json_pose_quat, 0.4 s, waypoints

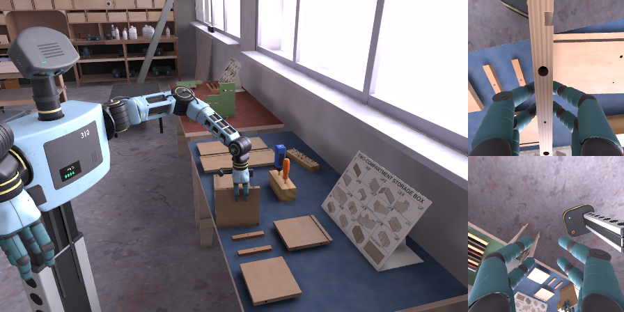R 372 -376 1321, 5 3 -100, -94 35 -4, 36, tips 19 -26 131, 19 26 131, -19 26 131, -19 -26 131. L 474 426 994, 2 0 -100, -39 92 -1, 7, tips 19 10 129, 19 -13 130, -19 -12 130, -19 12 130. Base. Camera 864 -680 1735, -32 84 -43, 94 35 -1
{"right": {"position": [0.372, -0.376, 1.321], "rotation": [0.031, -0.572, 0.820, -0.001], "gripper": 0.036, "thumb": [0.019, -0.026, 0.131], "index": [0.019, 0.026, 0.131], "middle": [-0.019, 0.026, 0.131], "ring": [-0.019, -0.026, 0.131]}, "left": {"position": [0.474, 0.426, 0.994], "rotation": [0.008, -0.201, 0.980, -0.001], "gripper": 0.007, "thumb": [0.019, 0.010, 0.129], "index": [0.019, -0.013, 0.130], "middle": [-0.019, -0.012, 0.130], "ring": [-0.019, 0.012, 0.130]}, "base": [0.000, 0.000, 0.000]}

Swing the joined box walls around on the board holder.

{"right": {"position": [0.373, -0.376, 1.321], "rotation": [0.031, -0.572, 0.820, 0.000]}, "left": {"position": [0.339, 0.382, 0.995], "rotation": [0.005, 0.052, 0.999, 0.000], "gripper": 0.000, "thumb": [0.018, -0.027, 0.098], "index": [0.019, 0.037, 0.071], "middle": [-0.019, 0.037, 0.071], "ring": [-0.019, -0.038, 0.072]}}
